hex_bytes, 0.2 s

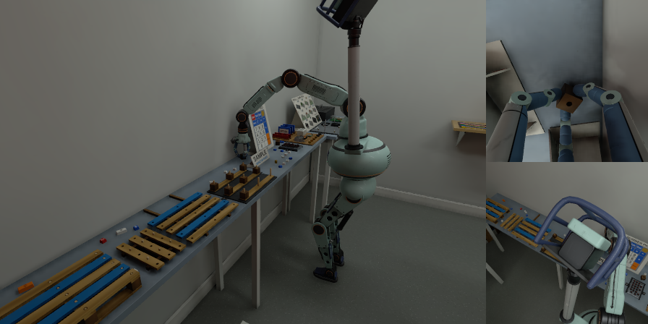R -12 608 1653, -1 100 0, -31 0 95, 25, tips 0 -17 143, 20 8 145, -21 9 145. Base. Camera 1433, -1 37 93, 100 2 0

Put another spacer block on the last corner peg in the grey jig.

7FC7E47C18008007F2EE48008008007F880C7FE80D80880A800800800
